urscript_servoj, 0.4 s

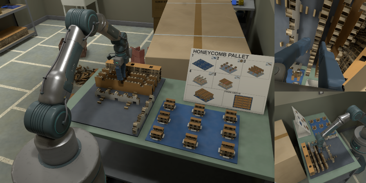R joints 8 47 81 0 52 90, 670 -90 112, 0 0 -100, 99 -14 0, 30. Torso joints 186. Base. Camera -500 -481 872, 79 20 -58, 22 -98 -5
servoj([0.1395, 0.8140, 1.4184, -0.0030, 0.9040, 1.5690])
rq_move(171)
set_torso([0.186])
set_base([0.000, 0.000, 0.0000])

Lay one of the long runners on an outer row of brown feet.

servoj([0.1406, 0.8311, 1.4245, -0.0019, 0.8801, 1.5681])
